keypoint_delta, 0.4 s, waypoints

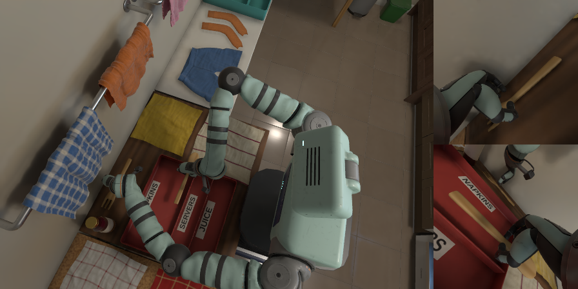R -41 961 254, 0 100 0, -95 0 31, 5, tips 15 26 91, 15 48 91, 5 38 54. L -324 994 214, 0 100 0, 95 0 -31, 15, tips 14 -20 91, 15 -58 92, 5 -37 62. Base. Camera 1024, 8 92 37, 100 -8 0

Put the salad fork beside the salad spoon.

R500500500496500501505500498t500504499i500497499m500500500 L498533503505501499496501501t500500500i500500500m500500500 B500500500
